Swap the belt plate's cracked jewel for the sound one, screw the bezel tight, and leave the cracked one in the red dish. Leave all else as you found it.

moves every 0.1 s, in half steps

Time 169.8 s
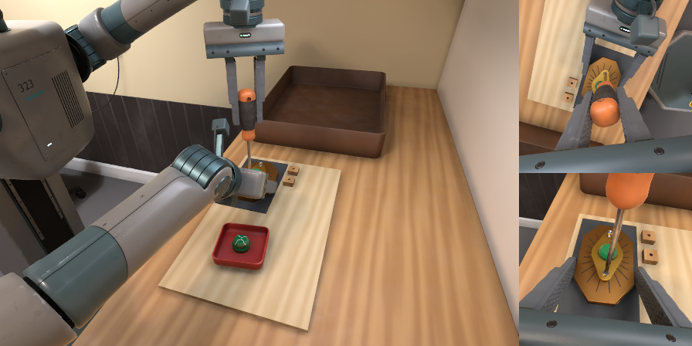C536 R495608391523563574596500470088e427569274 L494568388499600500404500473033e470505470

L494498499500356498500
L494496499500356500500
L496496498500356500500
L498496498500356500500e471460483
L498498498500356498500
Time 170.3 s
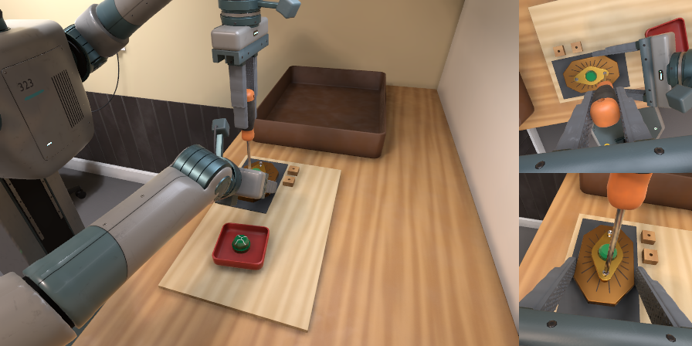C536 R495608391523563574596500470088e427569274 L493568388499600500474500403033e465497468

L498498498500354498500
L498498498500354498500
L500496500500356500500
L502496500500356500500
L502498500500356500500
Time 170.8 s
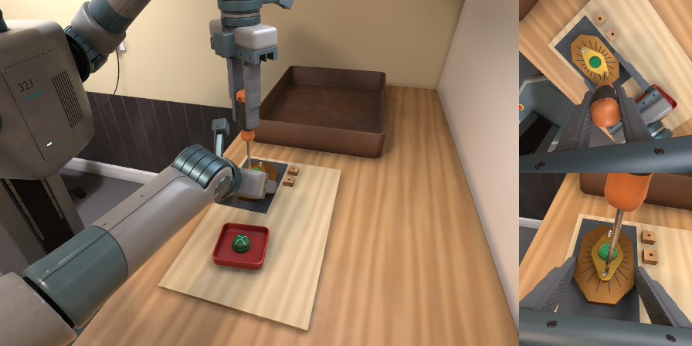C536 R495608391523563574596500470088e427569274 L493568387500600500571500429033e458488464

L502498500500356498500
L502500500500362498500e461466460
L502506502500402500500
L502512502500454500500
L498510502500526500500
